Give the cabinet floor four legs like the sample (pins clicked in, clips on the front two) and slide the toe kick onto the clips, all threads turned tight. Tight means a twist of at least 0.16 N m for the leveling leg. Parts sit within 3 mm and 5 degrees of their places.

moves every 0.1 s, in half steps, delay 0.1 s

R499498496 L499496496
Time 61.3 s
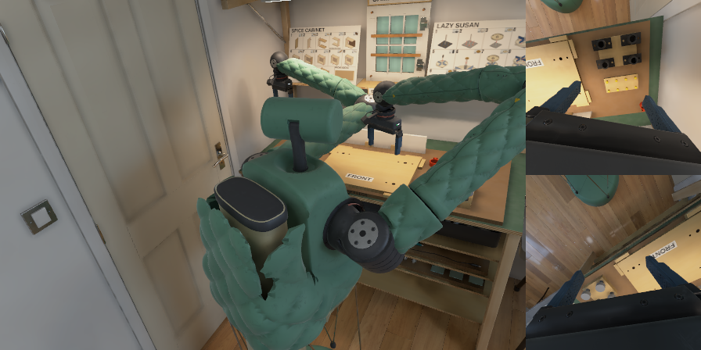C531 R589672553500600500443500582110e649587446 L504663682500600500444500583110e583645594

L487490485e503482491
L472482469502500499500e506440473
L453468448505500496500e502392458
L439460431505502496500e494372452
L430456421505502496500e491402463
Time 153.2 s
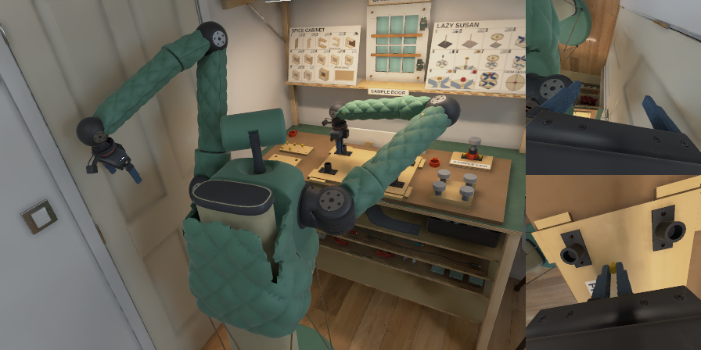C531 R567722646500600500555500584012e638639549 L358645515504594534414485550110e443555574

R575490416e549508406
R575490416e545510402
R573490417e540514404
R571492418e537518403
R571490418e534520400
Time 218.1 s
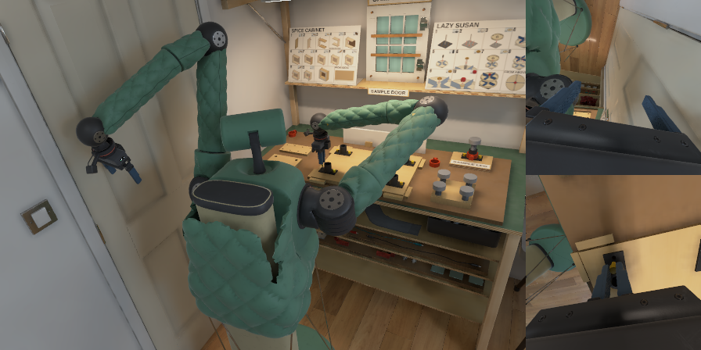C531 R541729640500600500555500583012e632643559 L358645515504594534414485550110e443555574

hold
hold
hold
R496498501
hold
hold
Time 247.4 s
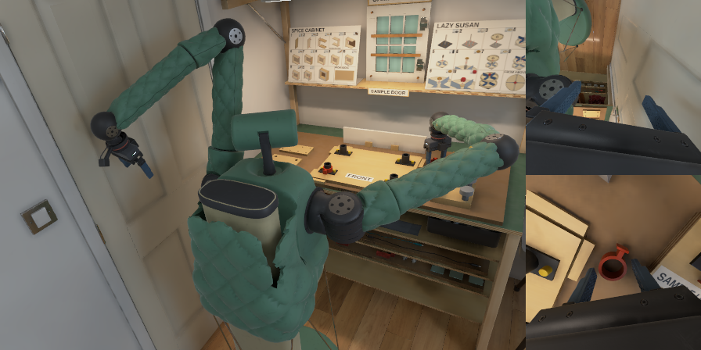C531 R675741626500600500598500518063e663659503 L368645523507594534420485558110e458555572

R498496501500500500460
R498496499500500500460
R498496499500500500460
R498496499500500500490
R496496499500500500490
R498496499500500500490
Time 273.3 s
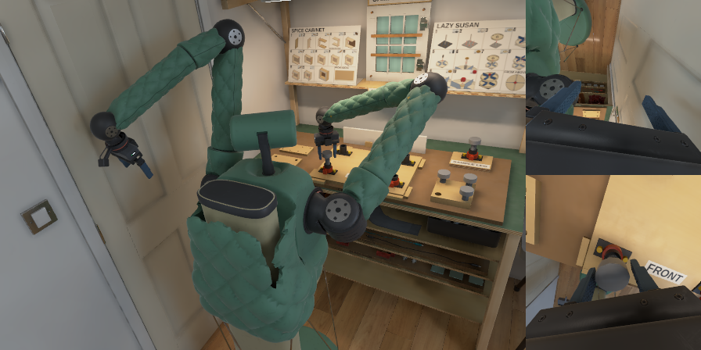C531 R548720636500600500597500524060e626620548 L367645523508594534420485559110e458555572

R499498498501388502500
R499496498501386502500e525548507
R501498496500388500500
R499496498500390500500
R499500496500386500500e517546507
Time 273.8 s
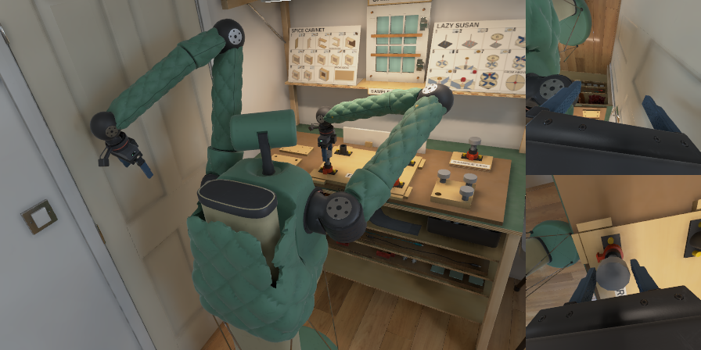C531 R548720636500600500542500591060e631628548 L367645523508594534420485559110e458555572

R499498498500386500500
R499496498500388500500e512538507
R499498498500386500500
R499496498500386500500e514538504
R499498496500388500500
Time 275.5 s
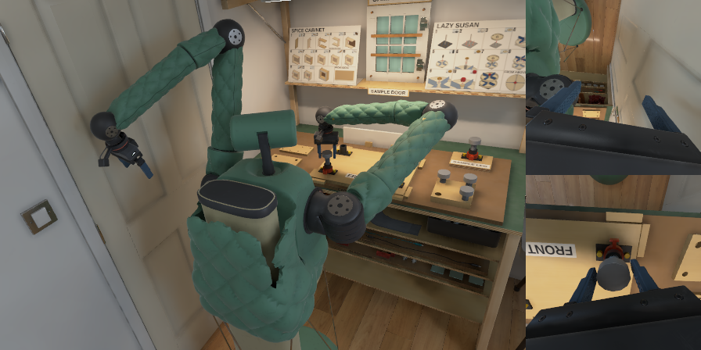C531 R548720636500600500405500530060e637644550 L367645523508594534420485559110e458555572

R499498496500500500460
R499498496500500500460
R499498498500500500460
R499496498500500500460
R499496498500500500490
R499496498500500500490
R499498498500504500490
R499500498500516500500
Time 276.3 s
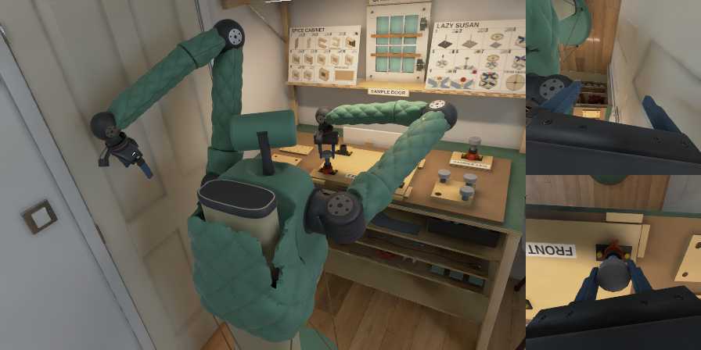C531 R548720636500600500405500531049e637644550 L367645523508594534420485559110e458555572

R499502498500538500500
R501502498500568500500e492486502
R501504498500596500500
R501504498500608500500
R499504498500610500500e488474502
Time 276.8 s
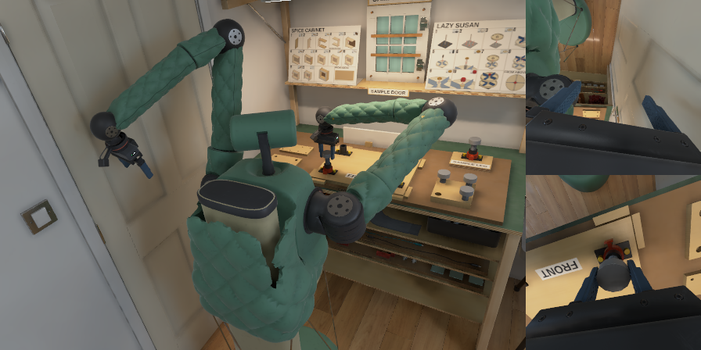C531 R548720636500600500435500576049e635639549 L367646523508594534420485558110e458555572

R499504498500608500500
R499504498500612500500
R501502498500612500500e484470501
R501504498500610500500
R501504498499610498500
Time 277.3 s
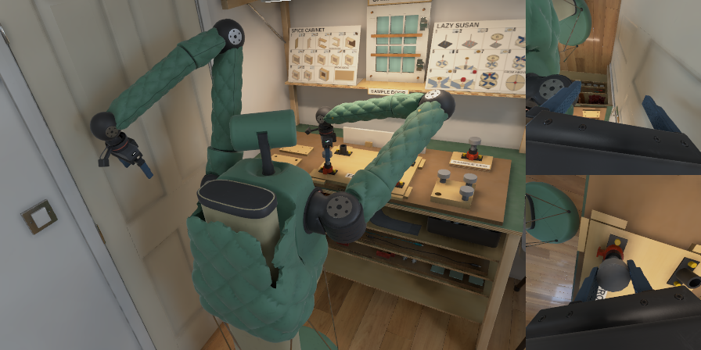C531 R548720636499600500517500599049e632632549 L367646523508594534420485558110e458555573

R501504498499610498500e478466503
R501504498499612498500
R501504498499608498500e474462504
R501504496499608498500
R501504496499608498500e468458504
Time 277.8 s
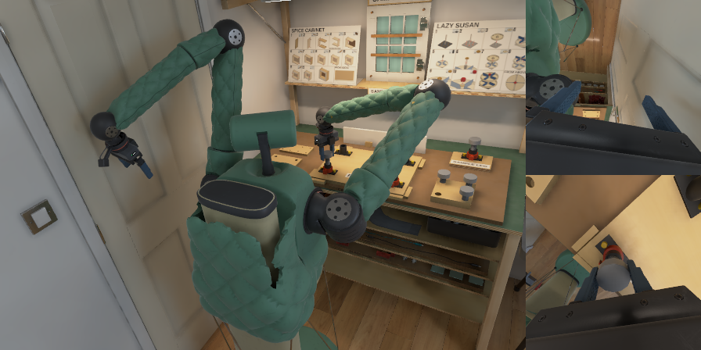C531 R548721636499600500591500541049e627622548 L367645523508594534420485558110e459555573

R499504496500610500500
R499504496500610500500
R499504496500612500500e458456507
R499504496498610501500
R499504496498610501500
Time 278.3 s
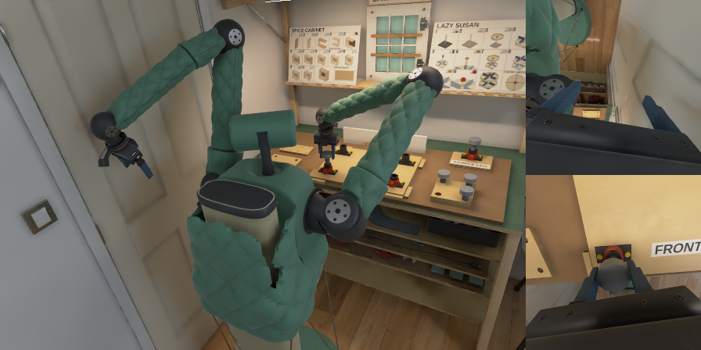C531 R548721636500600501585500448049e618609547 L367645523507594534420485558110e459555573

R499504496500610500500e447454506
R499504496500612500500
R499502496500608500500
R499502498498612501500
R499504498498612501500e424452511
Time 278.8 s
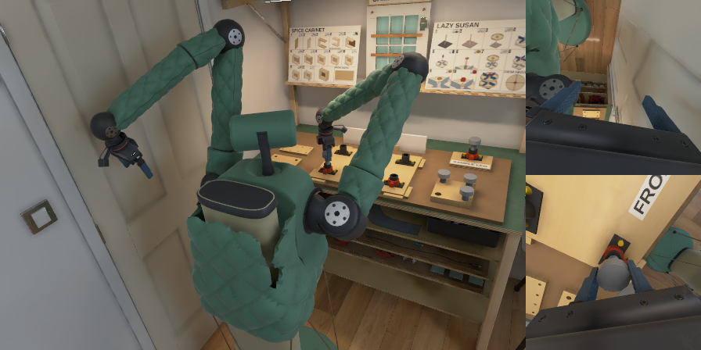C531 R548721636500600500494500400049e601593547 L367645523508594534420485558110e459555573

R499504496499610498500
R499502496499600498500
R501502498499562498500
R501502498
hold
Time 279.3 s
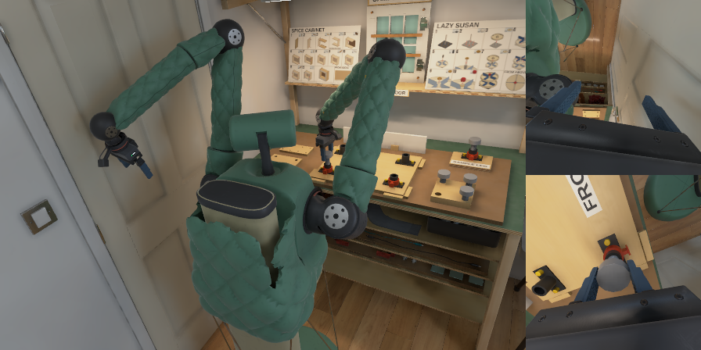C531 R548721636500600501428500431049e586584547 L367646523508594534420485558110e459555573

hold
R501498498500500500500
hold
hold
hold
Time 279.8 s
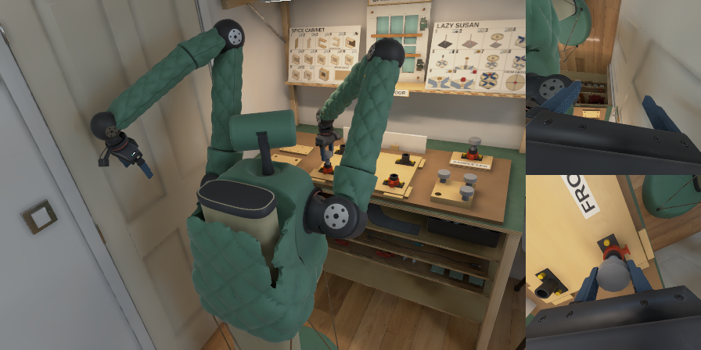C531 R548721636499600500427500432049e586584547 L367645523508594534420485558110e459555573

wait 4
R501496496500500500511
hold
hold
hold
R499498498
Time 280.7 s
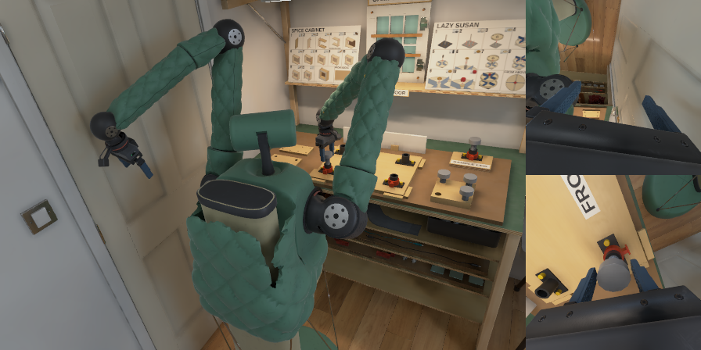C531 R548721636500600500427500432060e586583547 L367645523508594534420485559110e459555572

R499500498499468498500
R499502498499424498500
R501502498500394500500
R503500497501390502500
R501498498500388500500
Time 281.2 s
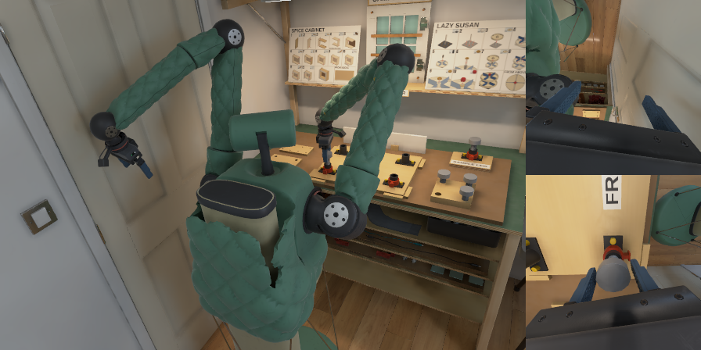C531 R548721636500600500472500404060e595589548 L367645523508594534420485559110e459555573

R499496496500388500500
R497496497500388500500
R499498498500390500500
R499498498500388500500
R501498498500390500500e548558506
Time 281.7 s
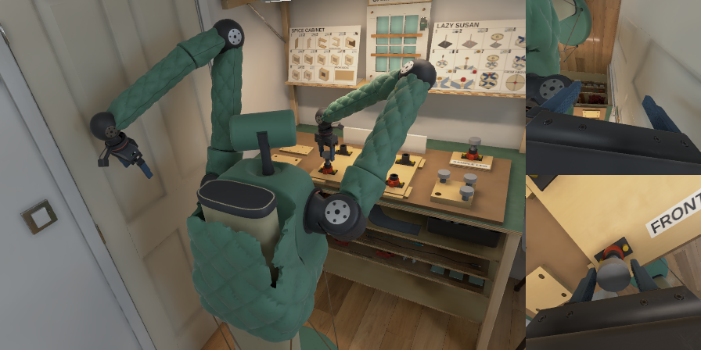C531 R548721636500600500567500425060e613604548 L367646523508594534420485559110e458555572

R501498498501388502500
R499498498501386502500e540556507
R499496496500386500500
R499496496500390500500
R499498496500386500500e531556507
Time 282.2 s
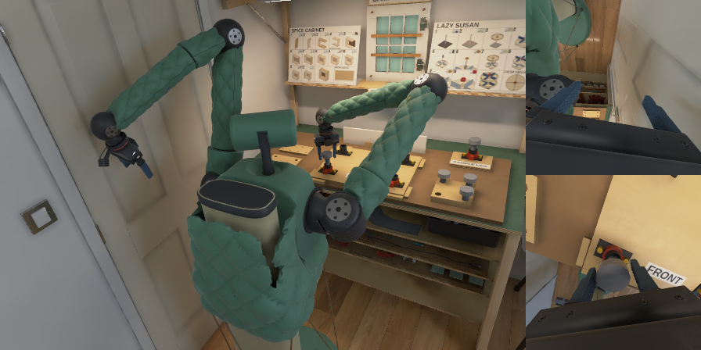C531 R547721636500600500599500517060e624617548 L367645523508594534420485559110e458555572

R501498498500390500500
R499496498500388500500e523546506
R499498498500388500500
R499496498501388502500e519546507
R501498498500388500500
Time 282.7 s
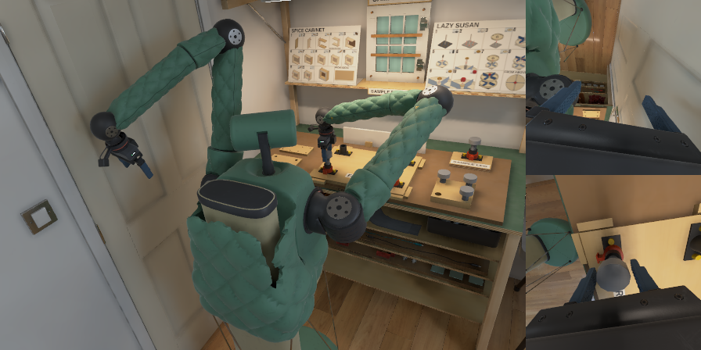C531 R548721636500600500539500592060e631629549 L367645523508594534420485559110e458555572

R499498498500388500500e515544508
R499498498500388500500
R499496498500388500500e512538507
R499496498500388500500
R499496496500388500500e510534505
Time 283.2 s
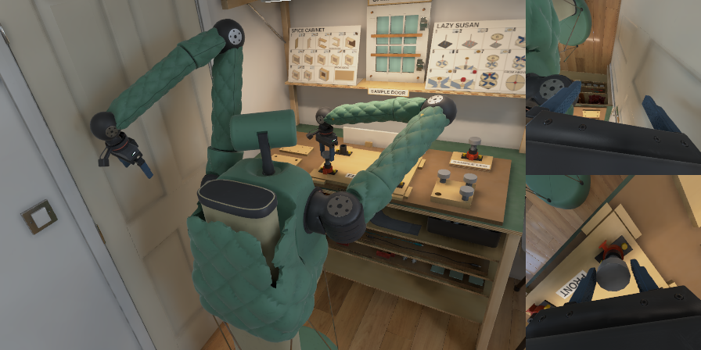C531 R548721636500600500443500582060e635639549 L367645523508594534420485559110e458555572

R499498498500388500500
R499498498500420500500
R499498498500464500500
hold
hold
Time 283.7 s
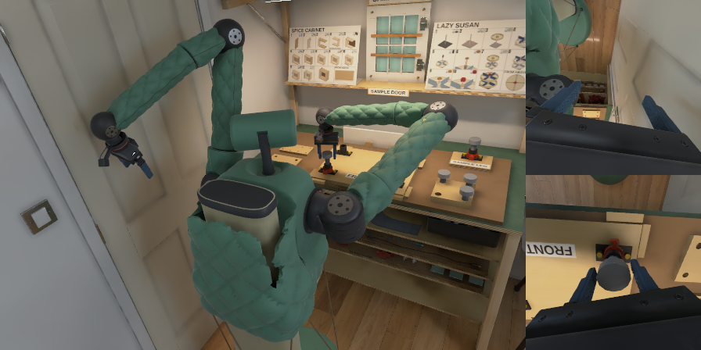C531 R548721636500600500404500529060e637645550 L367645523508594534420485559110e458555572

R499498498500500500460
R499498498500500500460
R499498498500500500460
R499496498500500500460
R499496498500502500490
R499498498500512500490e497498503
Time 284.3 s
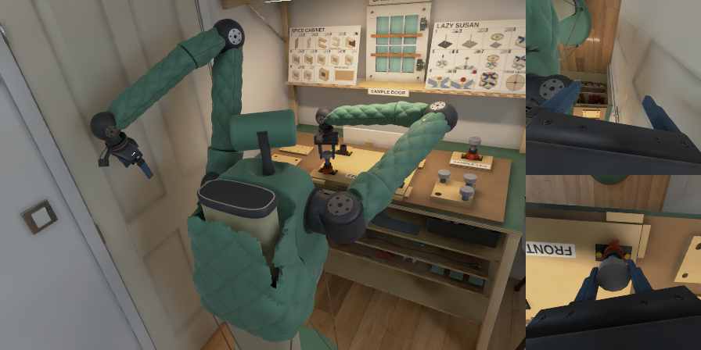C531 R548721636500600500404500529048e637645550 L367645523508594534420485559110e458555572

R499502496500528500490
R499502496500556500500
R499502498500586500500e492484502
R501502498500604500500
R499502498500608500500e488474502
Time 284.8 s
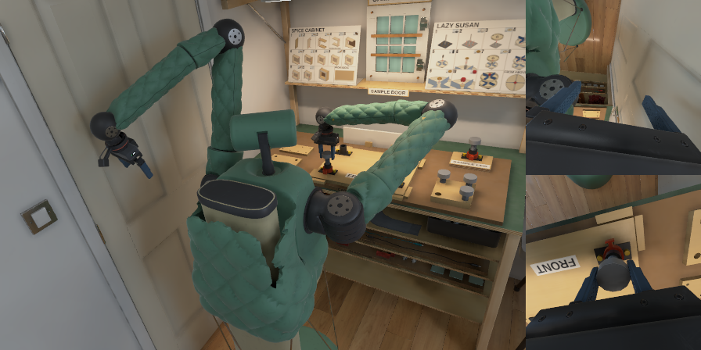C531 R548721636500600500428500569048e636641550 L367645523508594534420485558110e458555572

R499502498500610500500
R499502498500608500500e487472500
R501502498500608500500
R501502498500608500500e484470501
R499502498500610500500
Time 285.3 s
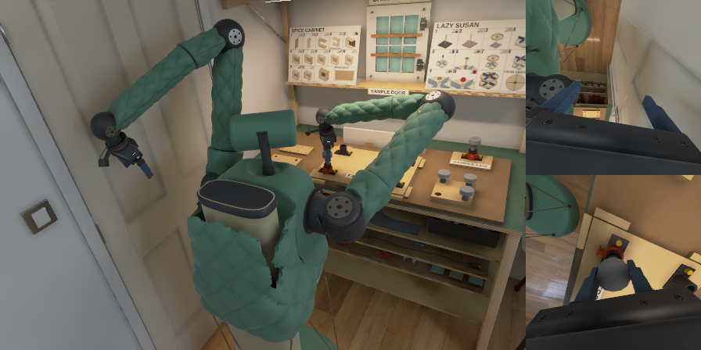C531 R548721636500600500516500599048e632632549 L367646523508594534420485558110e458555572

R499502498499610498500
R499502498499610498500e478466505
R501502498500608500500
R501502498500610500500e473460502
R501502498499610498500
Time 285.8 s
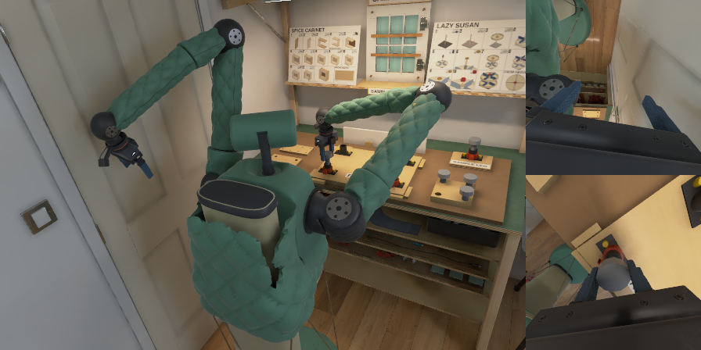C531 R548721636500600500586500551048e628624549 L367645523507594534420485559110e459555572

R499502498499608498500
R499502498500610500500e468460504
R501502498500608500500
R501502498499610498500
R501502498499610498500
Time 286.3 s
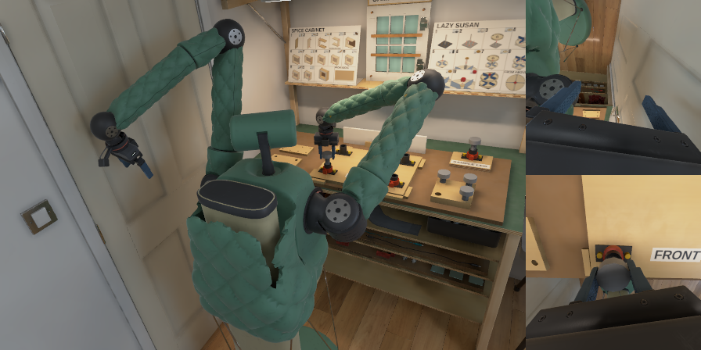C531 R548721636500600500586500449048e618610548 L367645523507594534420485558110e459555573

R501502498500608500500e451452504
R501502498500610500500
R501502496499608498500
R501502496499608498500
R501502498499608498500
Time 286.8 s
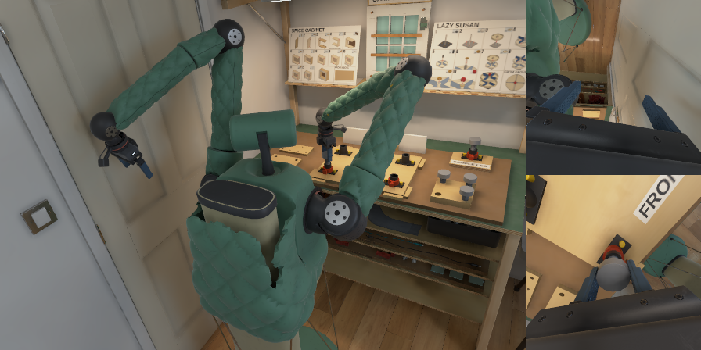C531 R547721636500600500516500401048e608599548 L367646523508594534420485558110e459555573

R501502498500608500500
R501502498500608500500
R501502498499578498500
R501502496499536498500
hold
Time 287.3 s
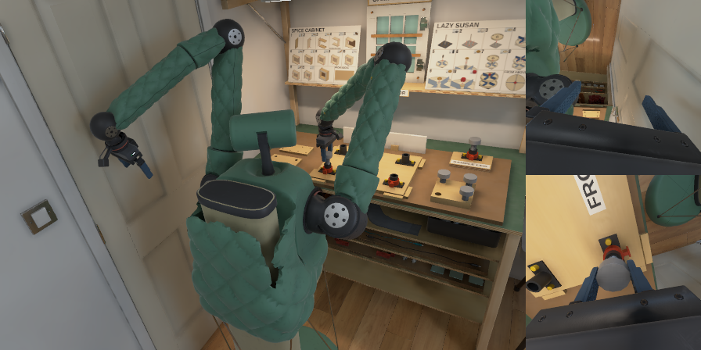C531 R547722636500600500433500426048e591587548 L367646523508594534420485558110e459555573

hold
R501498498500500500500
hold
hold
hold
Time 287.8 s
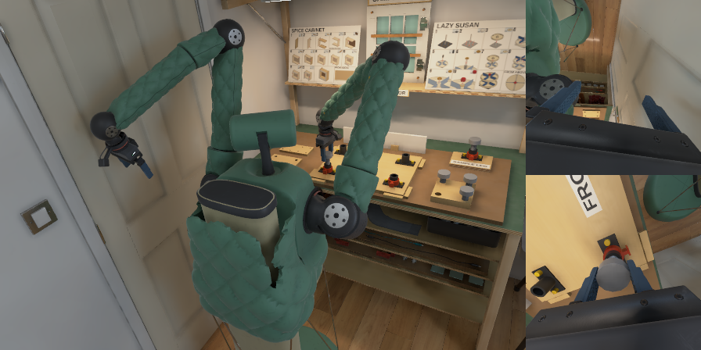C531 R548722636500600500430500429048e590586548 L367645523508594534420485559110e459555573

hold
R501498498500500500512
hold
hold
hold
R499498496500476500500
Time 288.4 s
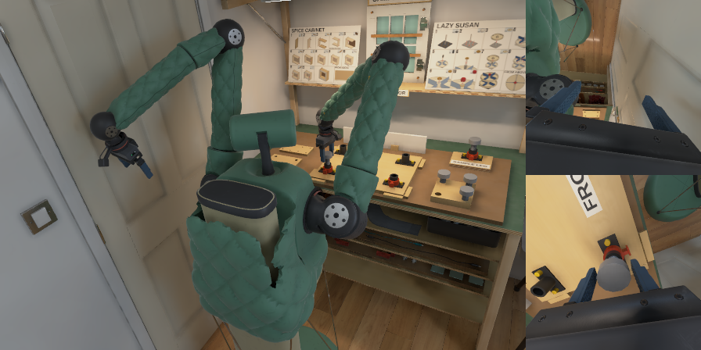C531 R548722636500600500430500429060e590586548 L367645523508594534420485559110e459555572

R499500496500432500500
R501500496500400500500
R503500497500390500500
R501498498500390500500
R499498498500388500500
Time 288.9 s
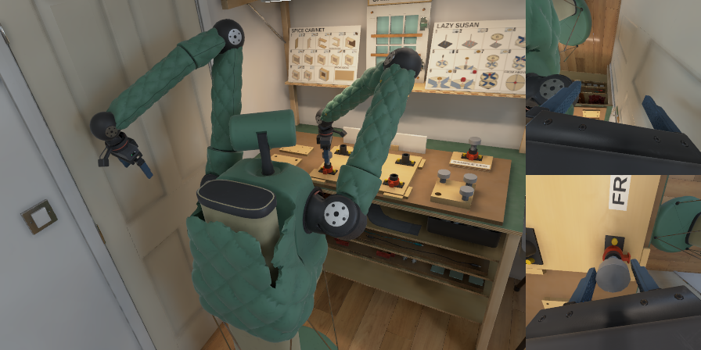C531 R548722636500600500484500401060e602595548 L367645523508594534420485559110e459555573

R499496498500388500500
R499496496500388500500
R499496496501390502500e550560506
R499498498501388502500
R501498498500386500500
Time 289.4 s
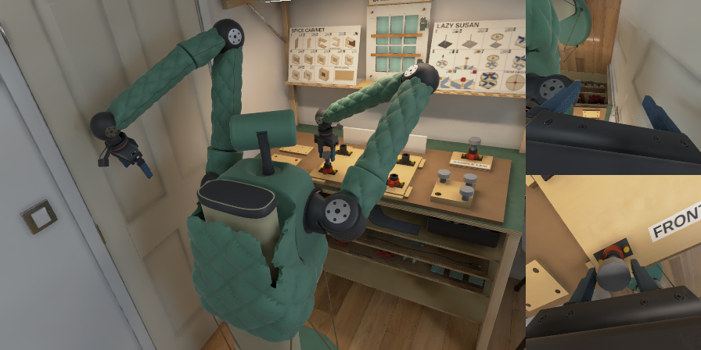C531 R547722636500600499574500433060e617609548 L367645523508594534420485559110e458555572

R501498498502388499500e535554506
R499496498501388502500
R499496496500388500500e529552506
R501498498500390500500
R499498498500390500500e523546508
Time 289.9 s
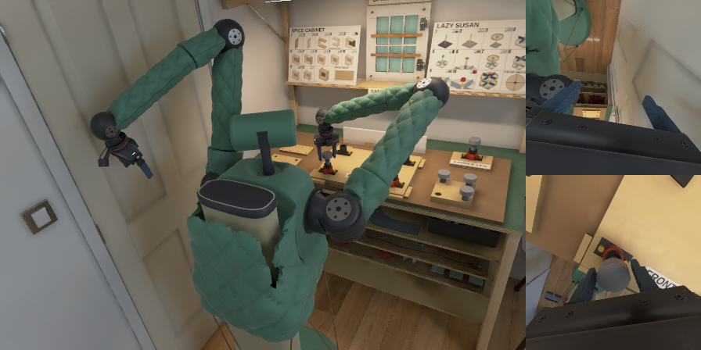C531 R548722636500600500593500537060e628625549 L367645523508594534420485559110e458555572

R499498498500390500500
R499496498500388500500e519542507
R499498496500386500500
R499496498501388502500e516542505
R499498498500388500500
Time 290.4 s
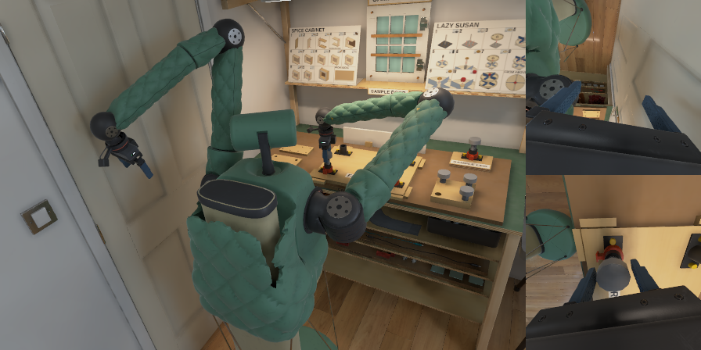C531 R548722636500600500518500598060e633635549 L367645523508594534420485559110e458555572

R499498498500388500500
R499498496500388500500e511540507
R501498498500388500500
R499496498500388500500e510534505
R499498498500386500500
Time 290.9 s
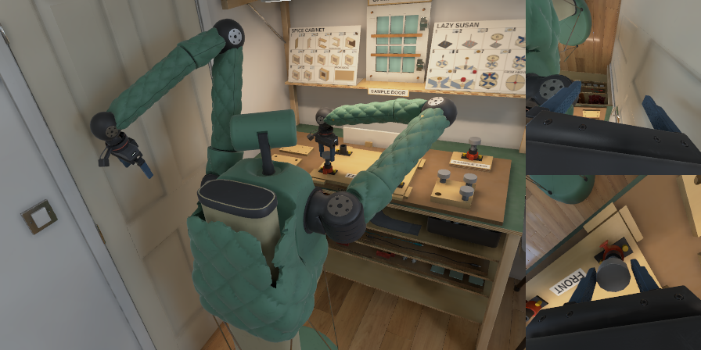C531 R548721636500600500427500568060e637643550 L367645523508594534420485559110e458555572

R499496498500412500500
R499498498500452500500
R499496498
hold
hold
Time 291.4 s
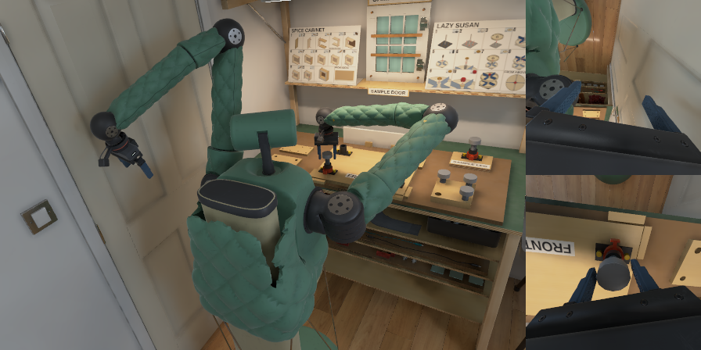C531 R548721636500600500403500524060e638647550 L367645523508594534420485559110e458555572

R499496498500500500460
R499498498500500500460
R499498498500500500460
R499498498500500500490
R499500498500508500490e497498503
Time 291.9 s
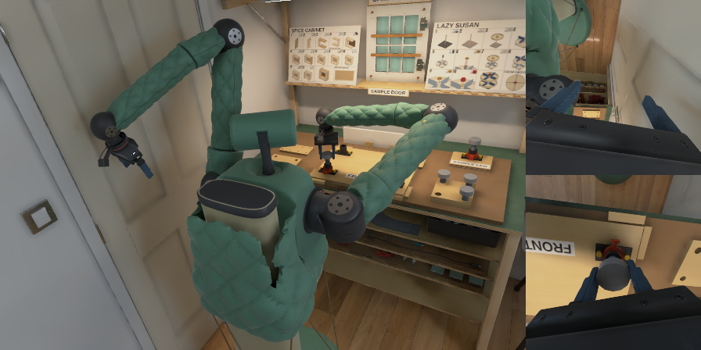C531 R548721636500600500403500524049e638647550 L367645523508594534420485559110e458555572

R499502498500524500490e495494504
R499504498500550500500
R499504498500580500500
R499504498500602500500e490482503
R499504498500610500500
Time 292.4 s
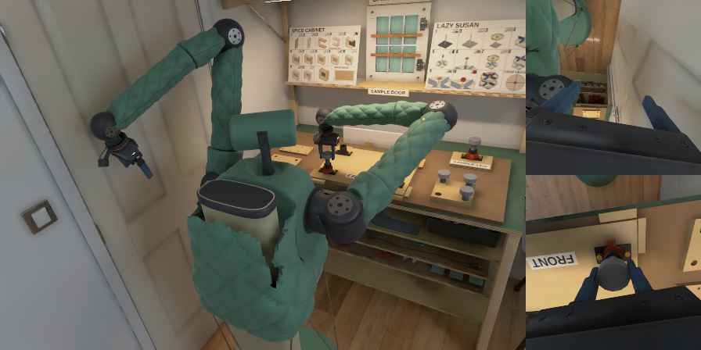C531 R548721636500600500416500554049e637644550 L367645523508594534420485558110e458555572

R499504498500610500500e488474502
R499504498500612500500
R499504498500612500500e486474502
R499504498500610500500
R499504498500610500500e484468501
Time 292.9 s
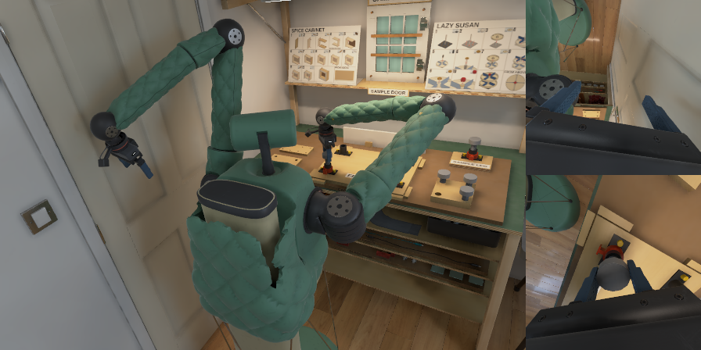C531 R548721636500600500507500600049e633635549 L367645523508594534420485558110e458555572

R499504498500612500500
R499504498500610500500
R499504498500610500500e480470504
R499504498500610500500
R499504498500608500500e474464504
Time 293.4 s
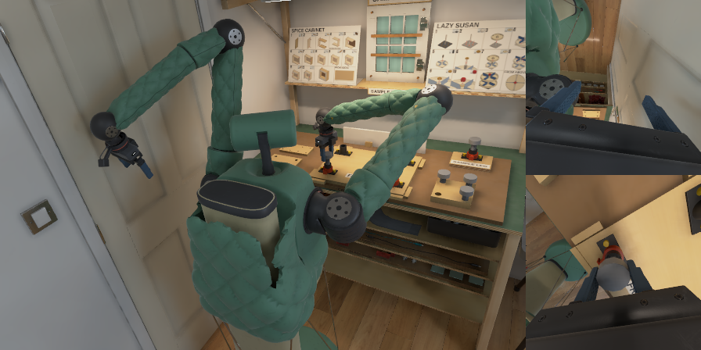C531 R548722636500600500582500558049e629627549 L367645523507594534420485558110e458555573

R499504498500610500500
R499504498500610500500
R499504498500610500500e468462506
R499504498500612500500
R499504498500610500500
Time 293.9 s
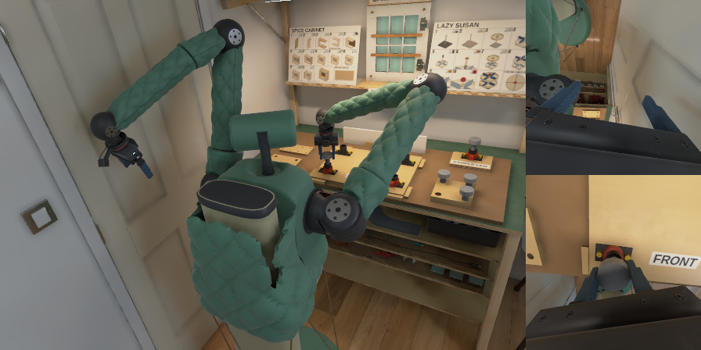C531 R548722636500600500594500466049e622616548 L367645523508594534420485558110e459555573

R499504498500610500500e457456505
R499504498500608500500
R499504498500610500500
R499504498500610500500
R499504498500610500500
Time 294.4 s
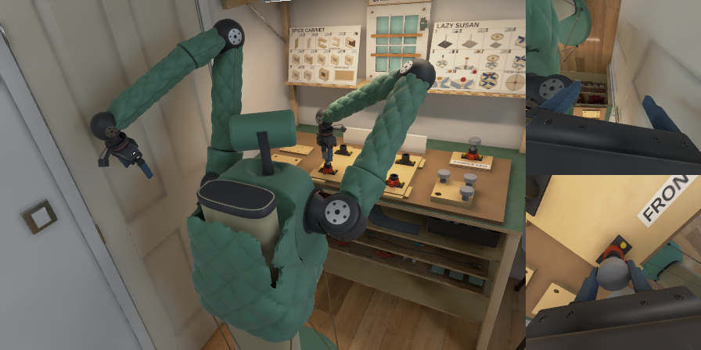C531 R548722636500600500525500403049e611603548 L367645523508594534420485558110e459555573

R501504498499610498500e430450509
R501504498499608498500
R501504498499588498500
R501504498499548498500
hold
